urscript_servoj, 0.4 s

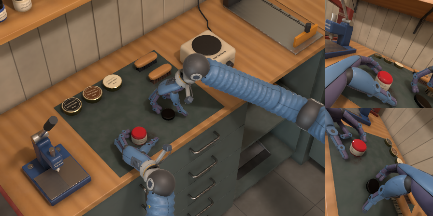R joints 77 17 -46 89 52 -95 19, 839 1 29, -9 -6 -99, 83 54 -10, 82, tips 15 -7 142, 23 90 142, 6 90 142, -9 31 71. L joints 40 29 -22 120 10 -62 100, 817 159 31, 64 -68 -36, -76 -64 -13, 83, tips 15 11 144, 24 -88 142, 6 -87 142, -9 -32 71. Torso joints 220. Camera -107 805 1449, 52 -41 -75, -64 -77 -2
servoj([1.3451, 0.2933, -0.8042, 1.5619, 0.9011, -1.6500, 0.3258]) # right
rq_move(76) # right
set_thumb([0.015, -0.007, 0.142]) # right
set_index([0.023, 0.090, 0.142]) # right
set_middle([0.006, 0.090, 0.142]) # right
set_ring([-0.009, 0.031, 0.071]) # right
servoj([0.6947, 0.4983, -0.3759, 2.1012, 0.1807, -1.0757, 1.7423]) # left
rq_move(73) # left
set_thumb([0.015, 0.011, 0.144]) # left
set_index([0.024, -0.088, 0.142]) # left
set_middle([0.006, -0.087, 0.142]) # left
set_ring([-0.009, -0.032, 0.071]) # left
set_torso([0.220])

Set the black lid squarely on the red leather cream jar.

servoj([1.3293, 0.2985, -0.8077, 1.5615, 0.9108, -1.6309, 0.2914]) # right
set_middle([0.006, 0.089, 0.142]) # right
servoj([0.7025, 0.4748, -0.3916, 2.0748, 0.1578, -1.0648, 1.7420]) # left
rq_move(104) # left
set_thumb([0.015, 0.003, 0.142]) # left
set_index([0.024, -0.080, 0.142]) # left
set_middle([0.006, -0.079, 0.142]) # left
set_ring([-0.009, -0.032, 0.070]) # left
